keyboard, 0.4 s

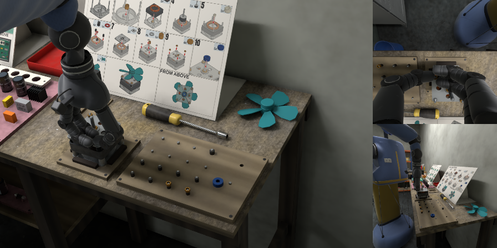R -244 702 850, -1 100 -1, -86 0 52, 0, tips 0 -12 159, 15 5 157, -15 13 162. Camera 766, -5 62 79, 100 7 0

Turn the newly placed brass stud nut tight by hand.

> d3 r1 s1 q22 z5 thumb 0 -9 3 index 0 6 0 middle 0 12 4
